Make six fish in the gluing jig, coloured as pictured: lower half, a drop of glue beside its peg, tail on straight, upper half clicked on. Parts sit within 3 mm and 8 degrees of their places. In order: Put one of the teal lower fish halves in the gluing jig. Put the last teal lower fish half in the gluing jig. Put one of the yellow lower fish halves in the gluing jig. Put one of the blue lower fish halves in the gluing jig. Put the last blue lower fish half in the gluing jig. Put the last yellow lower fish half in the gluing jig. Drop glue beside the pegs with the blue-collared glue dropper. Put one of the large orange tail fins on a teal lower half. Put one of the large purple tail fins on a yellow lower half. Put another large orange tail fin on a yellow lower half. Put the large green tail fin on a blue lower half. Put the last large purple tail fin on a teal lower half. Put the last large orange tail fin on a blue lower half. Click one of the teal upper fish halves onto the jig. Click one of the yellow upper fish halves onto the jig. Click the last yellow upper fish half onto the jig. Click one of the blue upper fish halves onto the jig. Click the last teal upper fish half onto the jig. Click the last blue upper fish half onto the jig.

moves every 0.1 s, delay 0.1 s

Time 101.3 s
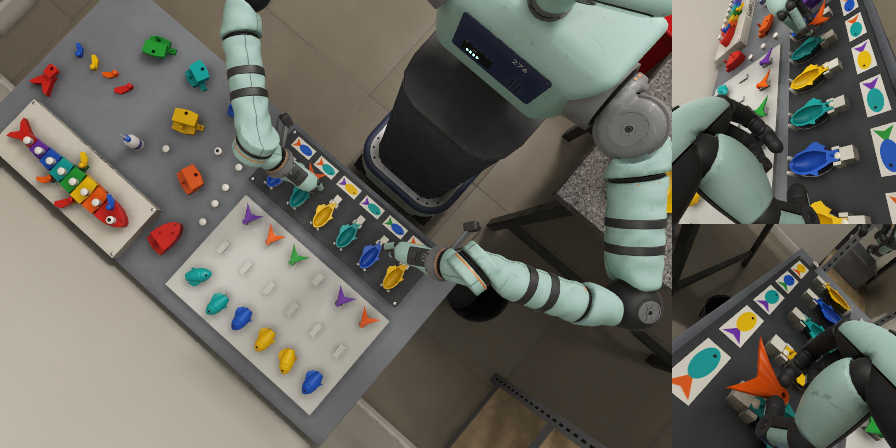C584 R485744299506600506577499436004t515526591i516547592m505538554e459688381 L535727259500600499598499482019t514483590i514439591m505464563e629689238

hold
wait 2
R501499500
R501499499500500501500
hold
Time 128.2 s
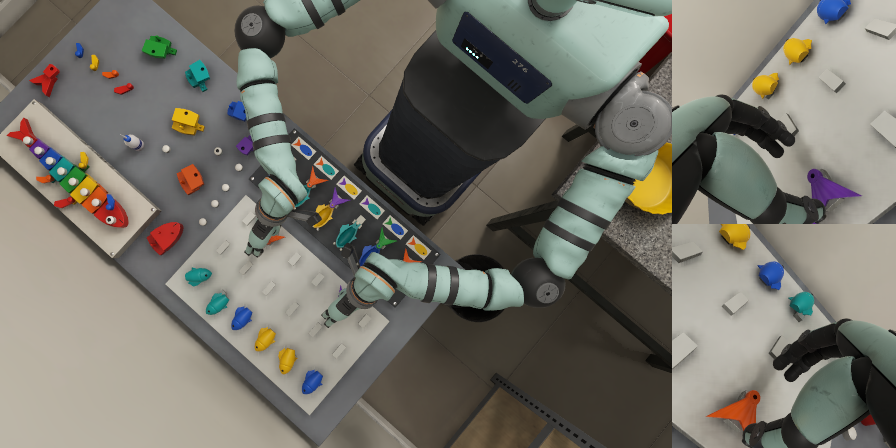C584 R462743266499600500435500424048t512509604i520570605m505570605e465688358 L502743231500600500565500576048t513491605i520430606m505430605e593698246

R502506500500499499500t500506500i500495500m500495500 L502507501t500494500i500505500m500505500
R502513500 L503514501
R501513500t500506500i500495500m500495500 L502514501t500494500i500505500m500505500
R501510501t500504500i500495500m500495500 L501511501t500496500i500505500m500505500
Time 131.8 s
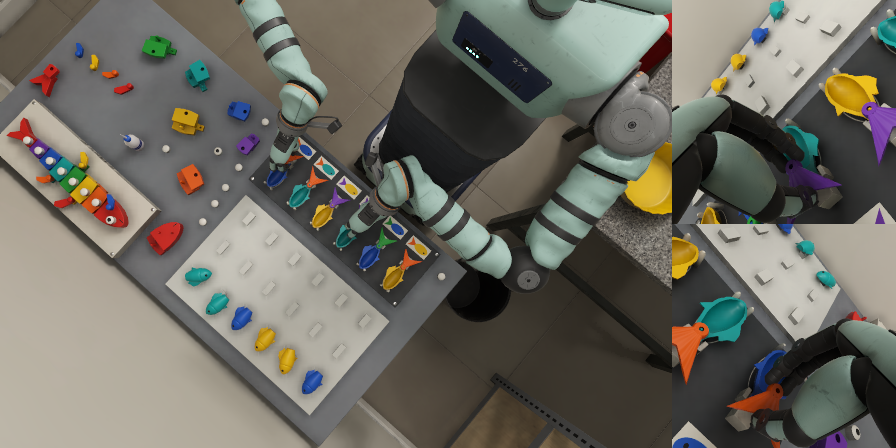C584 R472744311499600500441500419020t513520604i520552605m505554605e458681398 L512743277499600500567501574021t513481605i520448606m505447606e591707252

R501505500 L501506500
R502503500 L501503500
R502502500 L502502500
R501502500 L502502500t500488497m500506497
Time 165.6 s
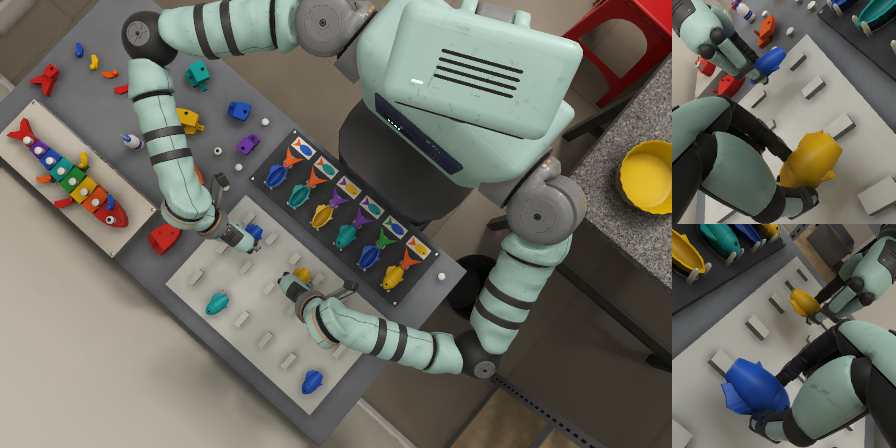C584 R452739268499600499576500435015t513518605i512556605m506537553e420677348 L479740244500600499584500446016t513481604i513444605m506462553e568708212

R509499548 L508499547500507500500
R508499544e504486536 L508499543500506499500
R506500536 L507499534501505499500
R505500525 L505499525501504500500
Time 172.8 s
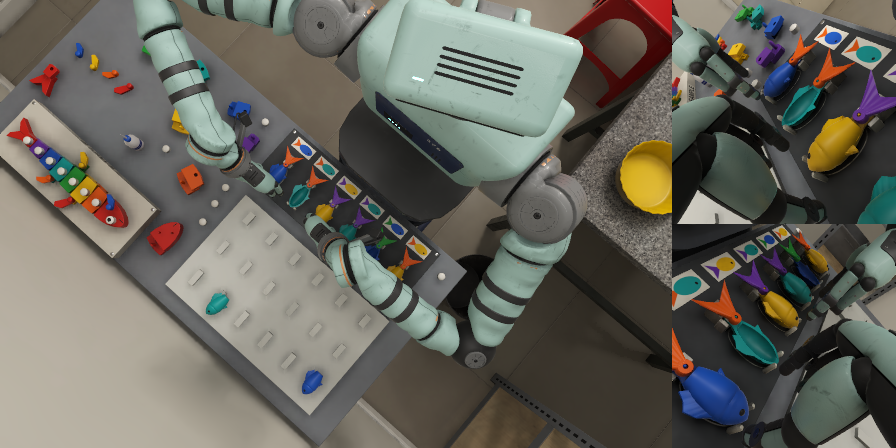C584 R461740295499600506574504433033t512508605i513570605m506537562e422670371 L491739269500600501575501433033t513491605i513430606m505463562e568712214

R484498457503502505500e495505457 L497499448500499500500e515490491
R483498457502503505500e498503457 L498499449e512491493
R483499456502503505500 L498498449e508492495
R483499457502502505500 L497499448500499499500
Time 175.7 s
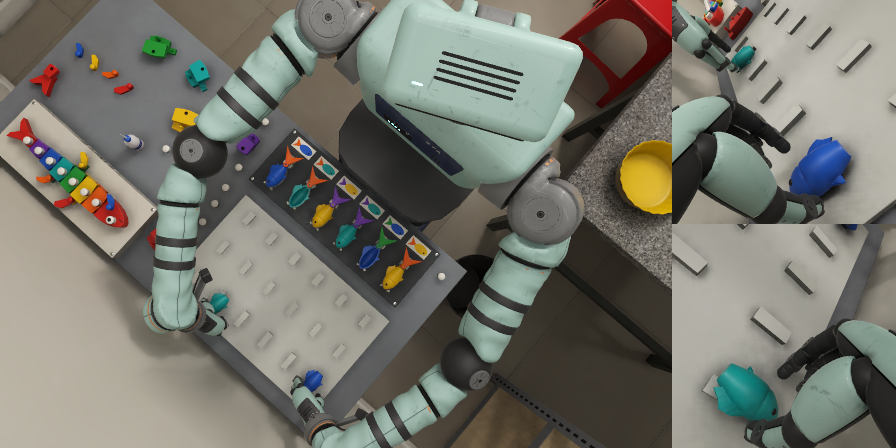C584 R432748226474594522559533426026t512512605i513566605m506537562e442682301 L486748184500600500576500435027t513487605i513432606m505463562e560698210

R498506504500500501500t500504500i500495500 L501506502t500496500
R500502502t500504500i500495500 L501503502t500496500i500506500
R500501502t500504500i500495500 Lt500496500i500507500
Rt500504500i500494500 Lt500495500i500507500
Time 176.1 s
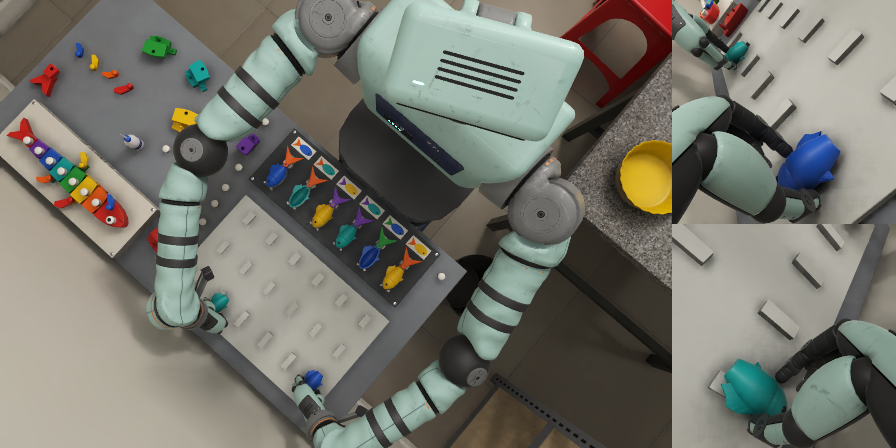C584 R431750226474594521559533426020t513517605i512561605m506537562e441684302 L486751184500600500576500435020t513483605i513438606m505463562e559699211

R499501503t500504500i500494500 Lt500495500i500507500
Rt500505500i500494500 Lt500497499i500505499
Rt500503499i501496499 Lt500492498i501509497m500500498
R499499503t501508498i502491497m500500498 L500497501t501487497i502514496m500500497
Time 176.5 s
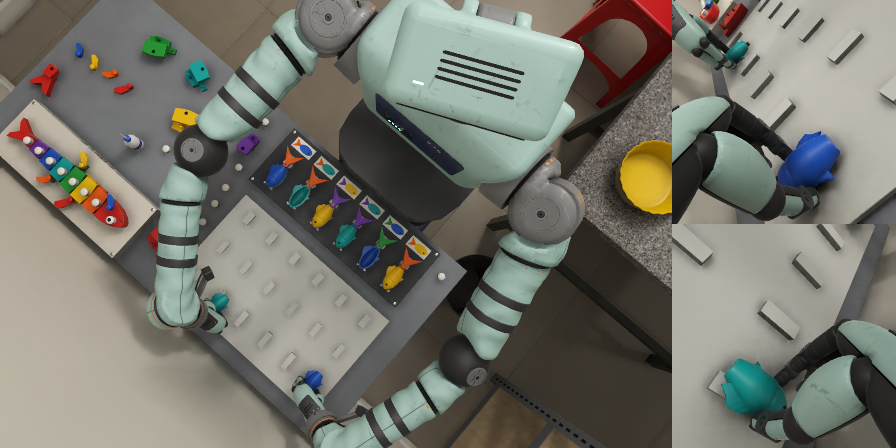C584 R431750226474594521559533426015t513519605i512558606m506537562e442684302 L486751184500600500576500435017t513482605i513442606m505463562e559699211

R499491503t501513497i502486496m500500497e500493498 L500489501t501485496i502514496
R501481504t501513497i502486496 L501480503t501484496m500500497
R507473510498499498500m500500497 L505474512
R513472519497497496500t501514496 L509473522m500500497
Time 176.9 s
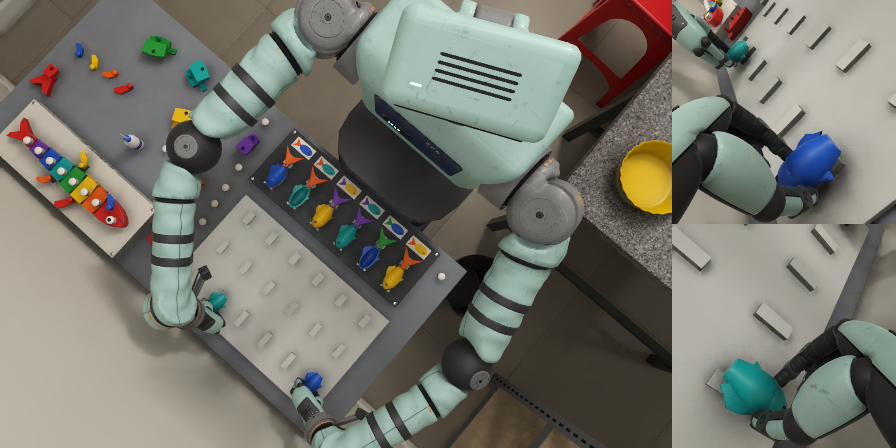C584 R431745227474594521559533426014t513520604i513556605m506537559e440680303 L486745185500600500576500435015t513481604i513443605m505463558e560698210

R521481531496497495500m500500497 L514482535
R528492540496497494500 L519493545
R530497544496496494500e479496542 L520498549m500500498
R530498544496496493500t501513497m500500498e483496540 L520499549501499500500
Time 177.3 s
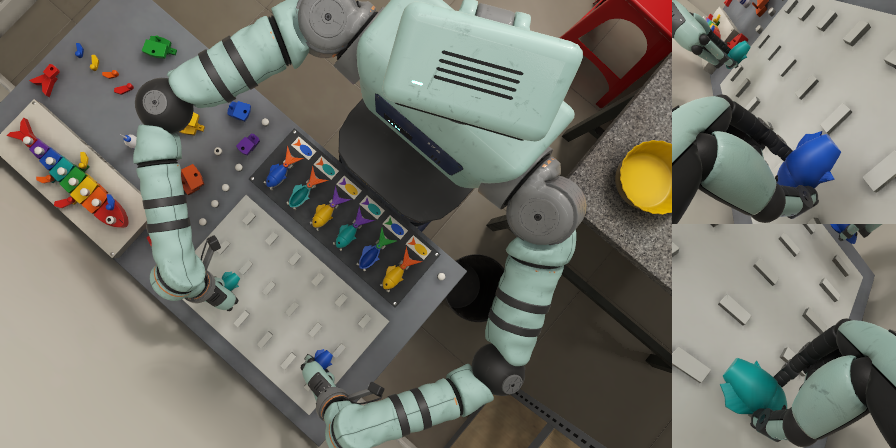C584 R441739241479597514564524427014t513520604i513556605m506537556e428675319 L492739201500600499576500435015t513481604i513443605m505463556e575700207

R530499544496496493500 L521499549
R531499544497496493500 L521500549m500499498
R531498543497496493500m500500498 L520499548
R530499543497496493500 L520499548
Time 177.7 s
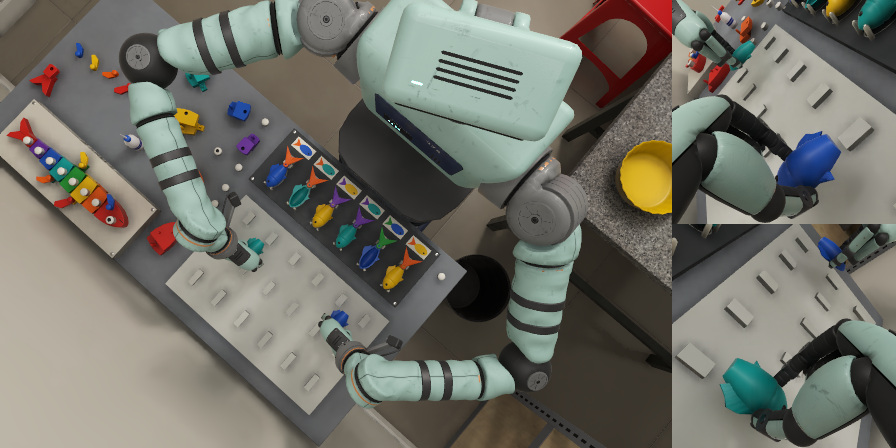C584 R454739260488599507570513430014t513520604i513556605m506537554e422673337 L501739222499600499577500436016t513481604i513443605m505463554e588704208

R529499542497496493500 L520499547
R527499539497496494500 L518499544501500500500
R523499531498497495500 L514499535
R517499522498498496500 L511500525501500500500
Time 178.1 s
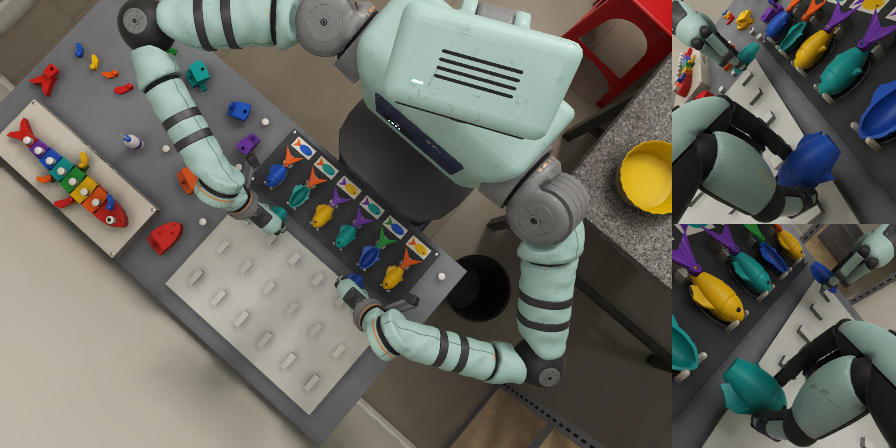C584 R466739277496600501575504434014t513520604i513556605m506537553e420674352 L508739241499600499577500436016t513481604i513443605m505462553e595705209

R509499512 L506500513
L502499505
R501499501501500499500 L501499501501500500500
hold
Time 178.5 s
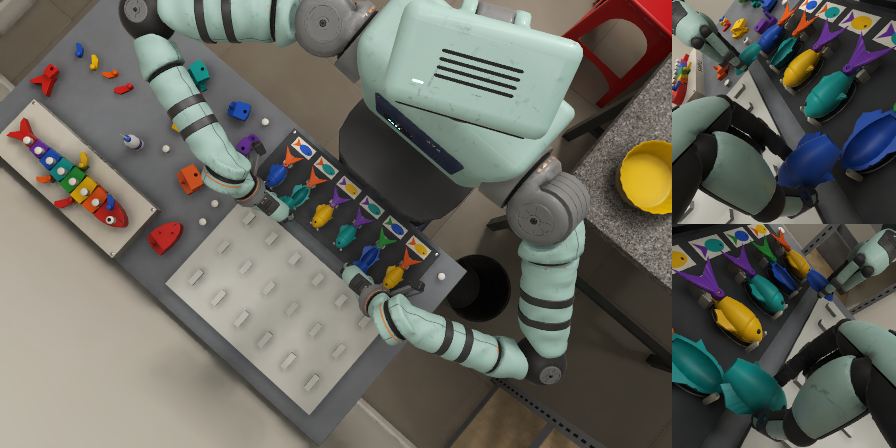C584 R469739281499600500576501435014t513520604i513556605m506537553e420674357 L510740246499600500577501436016t513481604i513443605m505462553e596706210

hold
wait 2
R501499499 L500499500
hold
hold
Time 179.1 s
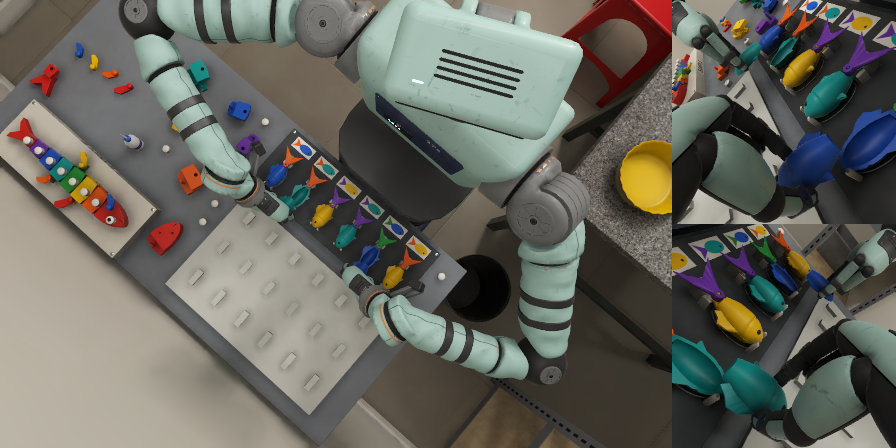C584 R470739281500600500576500435014t513520604i513556605m506537553e420674357 L510740246499600501577501436016t513481604i513443605m505462553e597706210

hold
R507500508 L507500508
R513503515500501501500 L514503516499500500500
R517508519500503501500 L517508521499499499500
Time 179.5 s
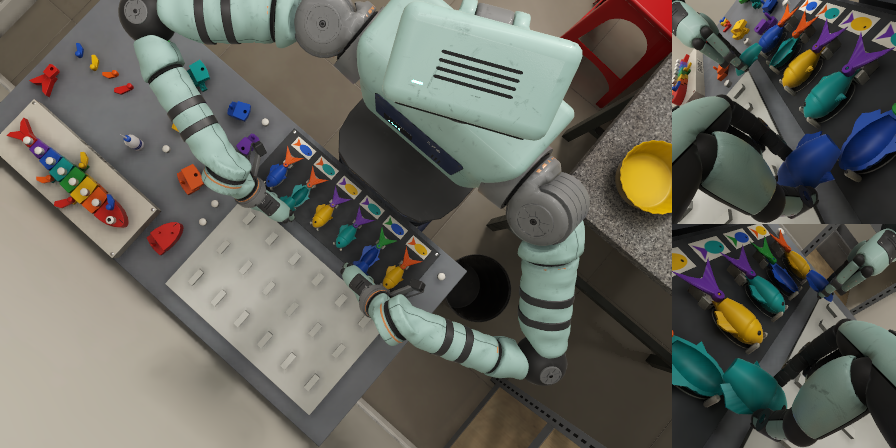C584 R471739282500600500576500435014t513520604i513556605m506537553e420674357 L511740247499600501577501436016t513481604i513443605m505462553e597707210

R518511520500503501500 L517511522e510512509
R512511513 L511511514
R504510504 L504509504
R501508500 L501507500
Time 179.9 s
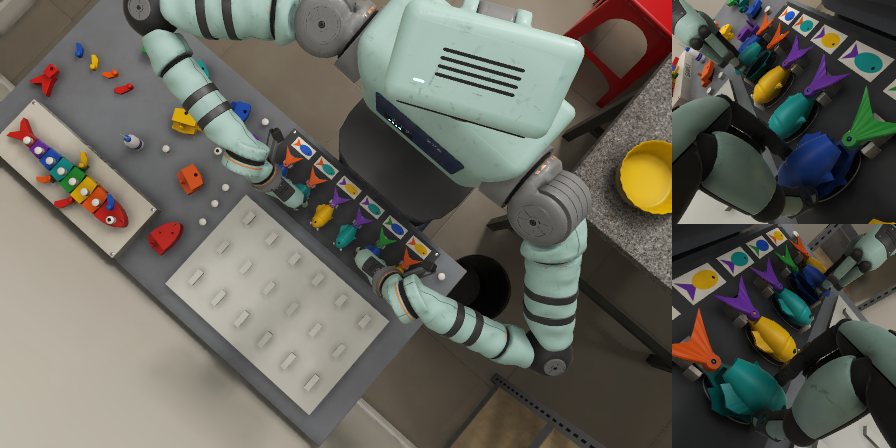C584 R477744289498600500573501432014t513520604i513556605m506537553e420677361 L518745255500600500578500437016t513481604i513443605m505462553e602711213

R500504500 L500505500
R501502501t502514497m500501500
R501501501 L501501501
hold
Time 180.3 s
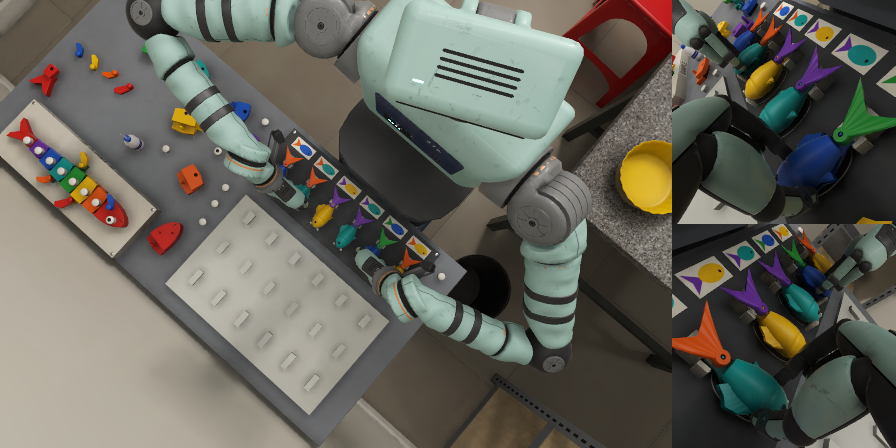C584 R477747289498600500574501432014t513520604i513556605m506537553e421679360 L517747255500600500578500437016t513481604i513443605m505462553e602712214

hold
hold
hold
Rt501507499i501493499 L501499501499500500500t501493499i501507499
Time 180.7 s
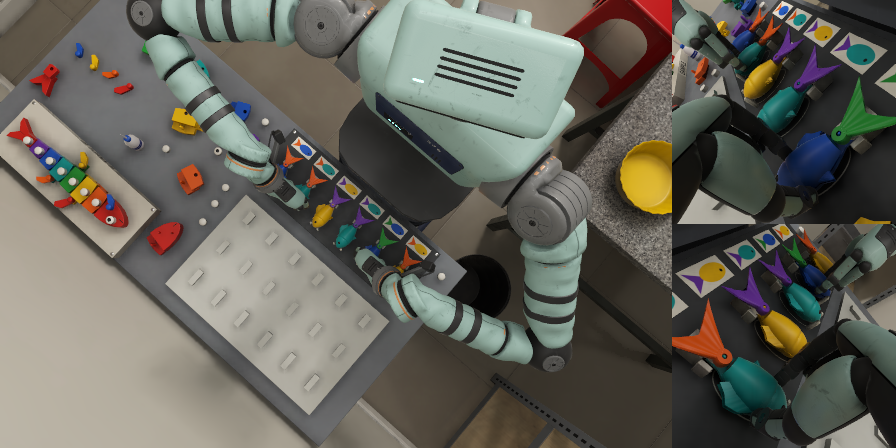C584 R477747289498600500574501432014t514520604i513556605m506538553e421679360 L518748255500600500578500437016t513481604i513443605m505462553e602712214

Rt499500500i500499500 L501499501499500501500t500501500i500501500
Rt500499500i500501500 L500498500i500499500
Rt500499500i500501500 L500497500t500501500i500499500
R500496500t500498500i500502500 L501495501t500502500i500498500
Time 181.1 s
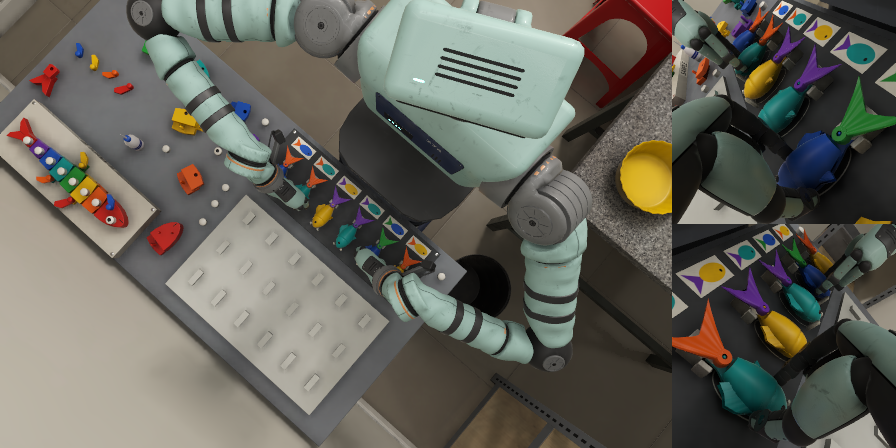C584 R477747289498600500574502432017t513518605i513558606m506538553e421679360 L517748255499600499578500437018t513482605i513441606m505462553e602712214

R500492500t500497500i500503500 L501493501t500503500i500498500
R501490501t500495500i500506500m500499503 L501490501t500504500i500495500m500501503
R502489501t500497500m500500505 L501489501t500502500m500500505
R501492501m500500505 Lm500500505
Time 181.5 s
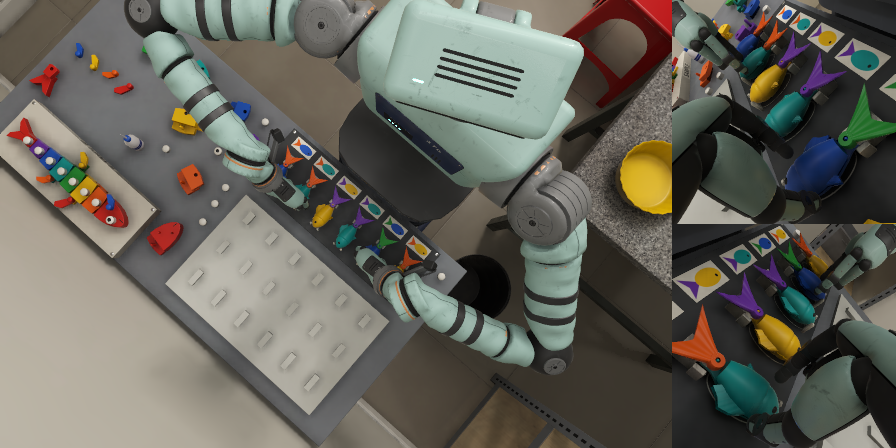C584 R477744289498600500573502432022t513515605i513562606m506537555e420677360 L518745255499600499578500437023t513486605i513437606m505463555e602711213

Rm499500505 L500497500m500500505
Rm499499504 Lm500501504
Rm500499503 Lm500501503
R501499501t500504500i500497500m500499502 Lt500497500i500505499m500500502
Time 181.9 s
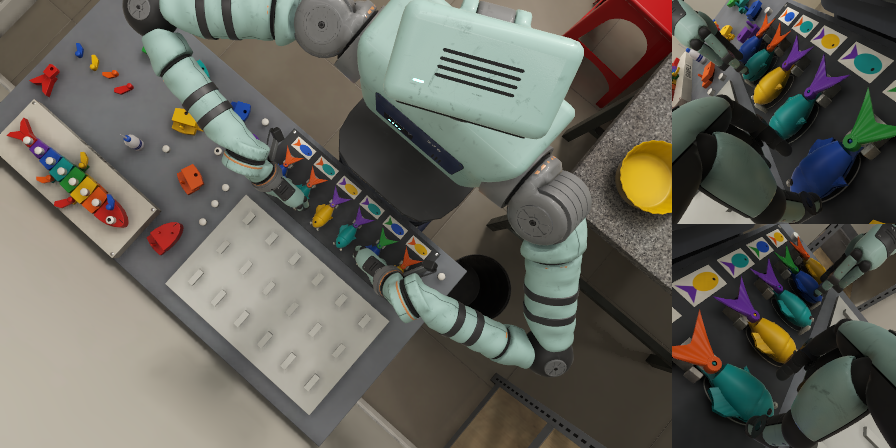C584 R477743289498600500574502432024t513514605i513564606m505537561e420676361 L517744255499600499578500437024t513486605i513435606m505463561e602710213

R503499502t500509500i500491500 L502498502t500491500i500510499
R504500503t500505500i500494500m500500501 L503498503t500495500i500506500
R504501504t500509498i501490498m500500499 L503499503t501491498i501508498m500500499
R504501504t499501500i499497500m500501500 L503499503t500499500i500501500m500500501
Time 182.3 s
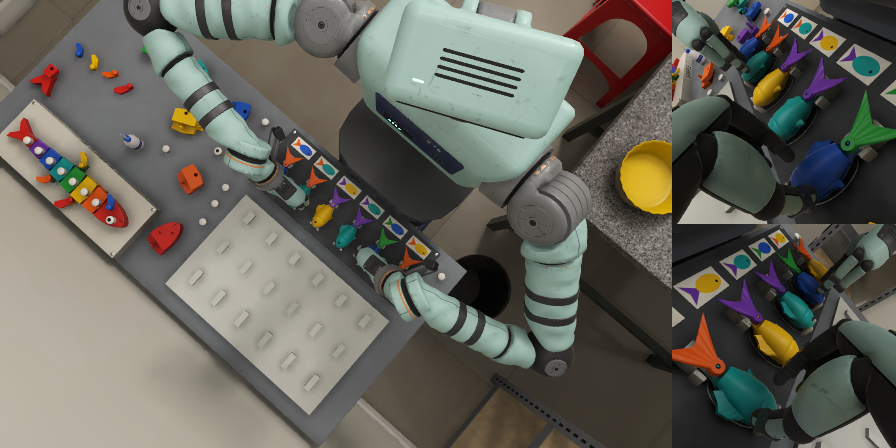C584 R478744290498600500574502432014t513521605i513558606m505536562e420677361 L518743256499600499578500437014t513480605i513443605m506463562e602710213

Rt499503500i499496500 L502499503t500497500i500503500m500500501
R502500502m500500501 L501500502t499498501i499501501
R501501501t500504500i500498500 L501501501t499496500i499503500
R501503501t501510498i502489497m500500499 L501503500t500492498i500507498m500500499
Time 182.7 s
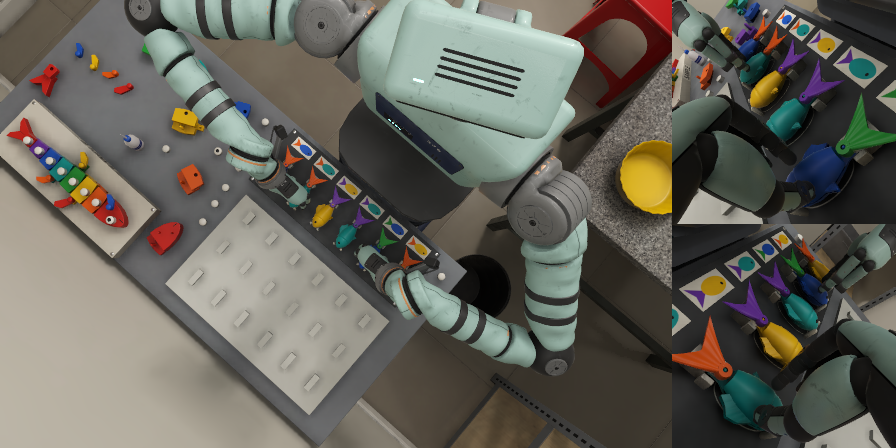C584 R478744291498600500574501432008t513524604i513553605m505537562e421677361 L519744256499600499578500437009t513476605i513446605m506463563e602710213

R501505501t500501500i500499500m500501500 L501505500t502482494i503518494m500500497
R501506501t500500501i500501500m500500501 L501506501t500499500i500501500m499500500
R500508501m500500501 L501508501t501495499i501505499m500500499
R500509501t501501500e500504496 L501510500m500500498
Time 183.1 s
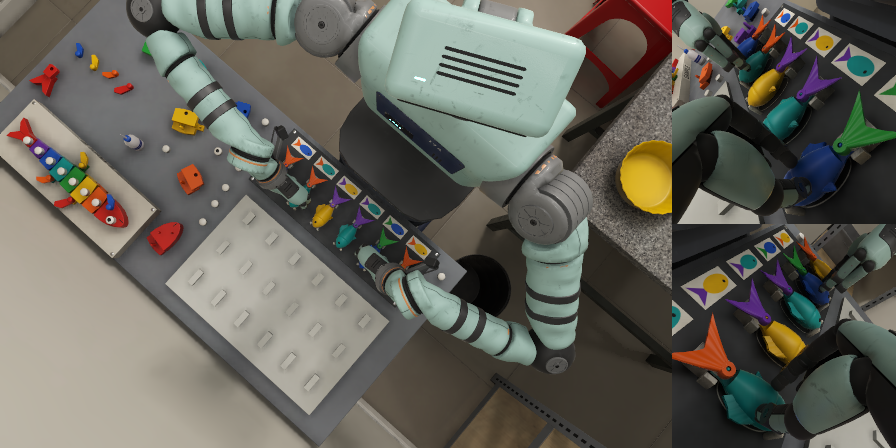C584 R478746291498600500574501432007t512525605i513552605m505537563e421678361 L519745256499600499578500437005t512473604i513449605m505463561e603711214

R500510500t501502500 L501511500
R500510500501500499500t502502500 Lm500500497
R499510500t502504499i500498499m500500499
Rt502508498i501494498m500500498 L501511499m500500497
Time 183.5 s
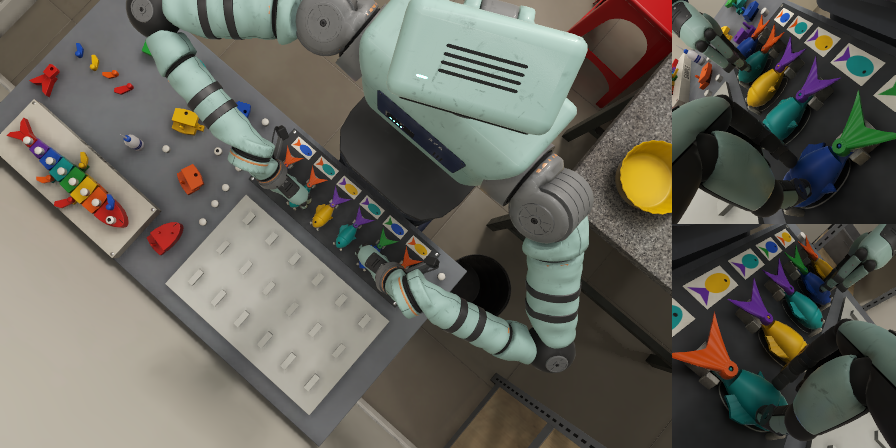C584 R479746291498600500574502432007t511525604i513553605m505537563e420678360 L519745257499600499578500437005t512474604i513449605m505463558e602711214

Rm500500497
hold
Rm500500498
R499511500
R499512500
Ri501494499
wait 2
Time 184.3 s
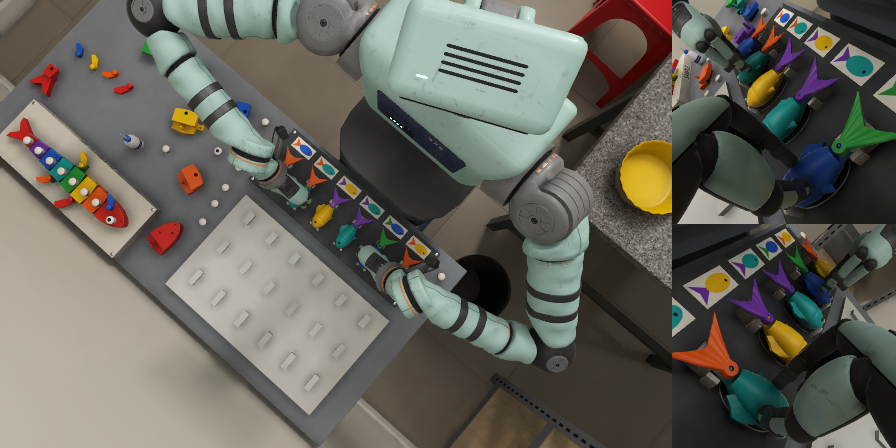C584 R479746291498600500574501432008t511525604i513553605m505537559e420678360 L519745257498600499578501437005t512474604i513449605m505463556e602711214

R499506500t501504500i500497500 L500506499t502497499i501503499
R499500500t500499500i500500499 L500501499t501505500i500494500m500500502
R500495500i500501500 L501497499t501514501i500485501m500501504
R500491500t500497500i500502500 L501492500t500517501i499482501m500502504
R500485502t500497500i500503500 L502485500t500514500m500501503
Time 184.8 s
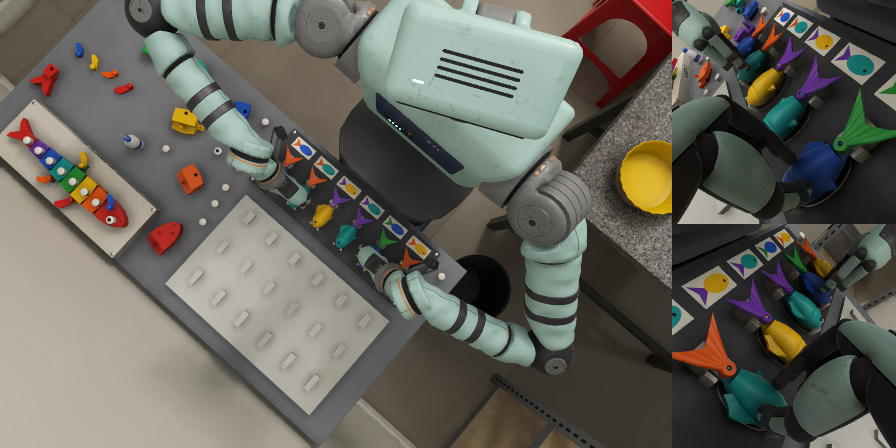C584 R478745291499600501574502432008t512524604i513553604m505537559e420677360 L518745256499600499578500437013t513478604i513443605m506463558e602711213

R497480504t501492500i500509500m500500501 L504480497t500507500m500499503e501489495
R487476506500501500500t501487501i500514501m500500502 L508476488500498500500e508481494
R476473508500502499500m500500503 L511473478500497499500e516472492
R470471509500503499500t501492500i500507500 L514472472500497499500e521469494
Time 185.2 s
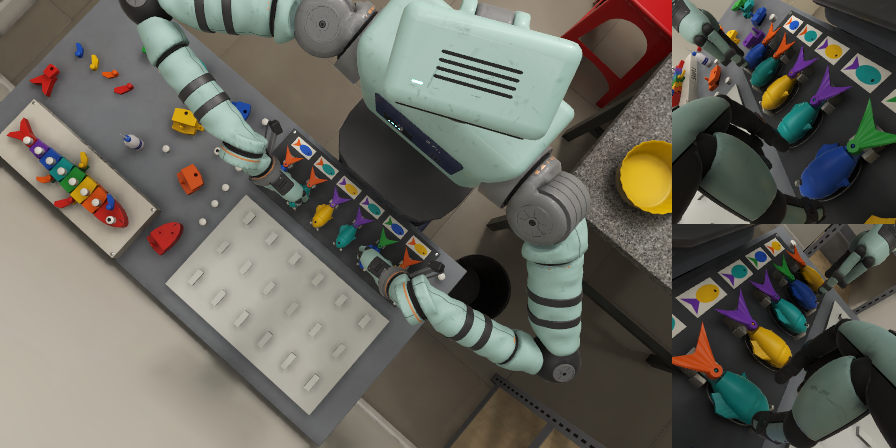C584 R475737292499600501573502432020t512517604i513562605m505537560e421670365 L520737253499600499578500438032t512491604i513430606m506464562e604705210

R470472510500503499500 L514473472500497500500
R475477509 L512477477501498500500
R482483507500501499500 L509483483
R491491504 L504491491500499499500
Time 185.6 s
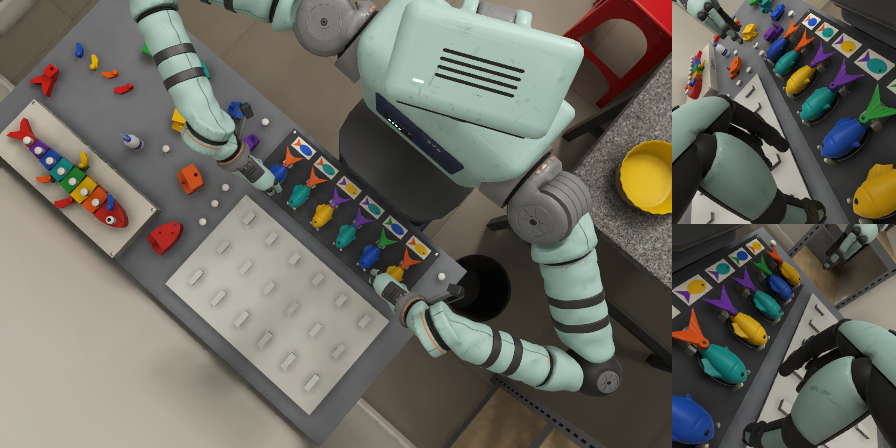C584 R463726296500600500571500429031t513509604i513569605m505537562e424660377 L526725242500600500581500441033t512492605i513430606m505463562e613691209

hold
R500500500
hold
hold
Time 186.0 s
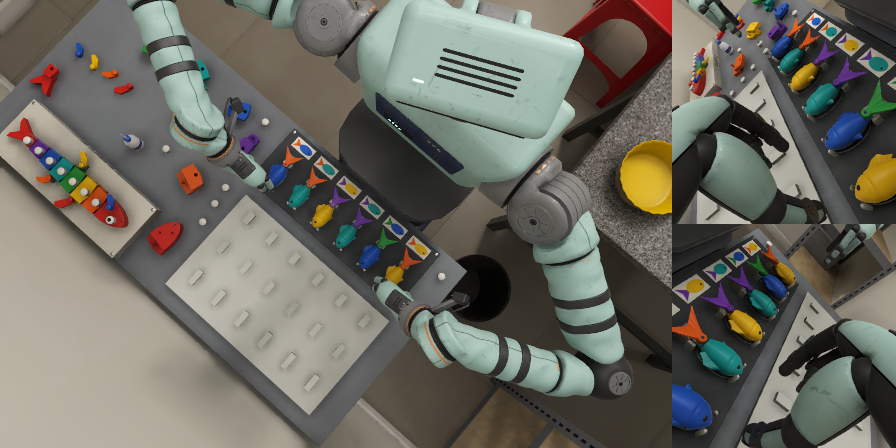C584 R460723296501600500570500429032t513509604i513569605m505537562e425658379 L527723239501600500581499442033t512492605i513430606m505463562e615689209

hold
hold
hold
hold
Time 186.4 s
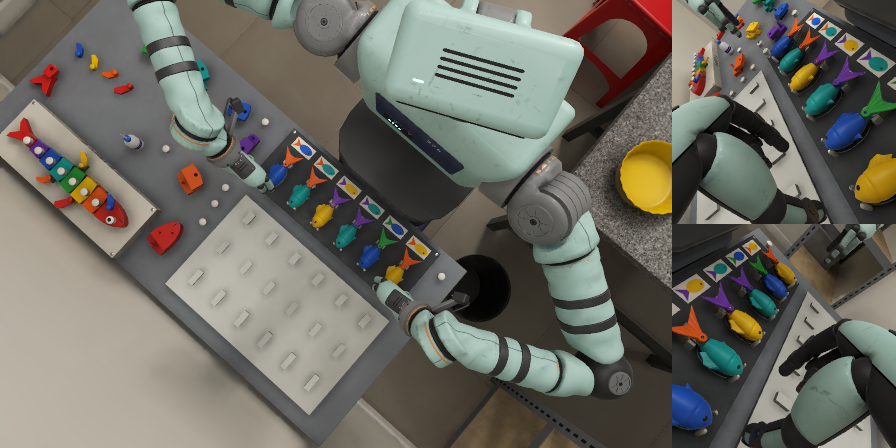C584 R460724296501600500570500429032t513509604i513569605m505537562e425658379 L527723239501600500581499442033t512492605i513430606m505463562e615689209

hold
hold
hold
hold
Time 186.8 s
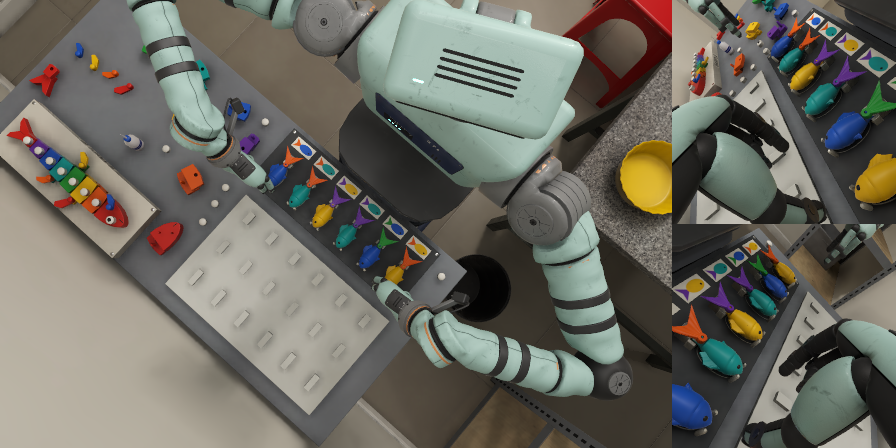C584 R460724296501600501570500429032t513509604i513569605m505537562e425659379 L527723239501600500581499442033t512492605i513430606m505463562e615689209

done
